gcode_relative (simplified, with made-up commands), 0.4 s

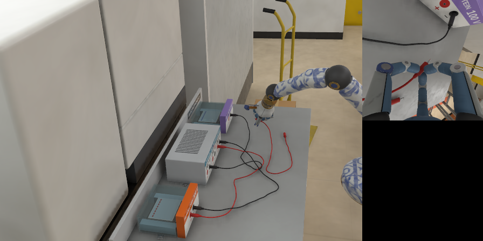R 621 -215 67, 33 -46 -82, -24 -88 40, 10, tips 0 -15 132, 10 6 130, -10 6 132. Base. Camera 363 1726 1109, 28 -84 -47, -96 -28 -7

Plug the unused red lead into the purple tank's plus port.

G91 G1 X40.3 Y-19.3 Z-11.5 A-6.2 B0.5 C23.4 S0.0
M100 (thumb) 0.0 1.1 -0.1
M100 (middle) 0.5 -0.5 -1.0
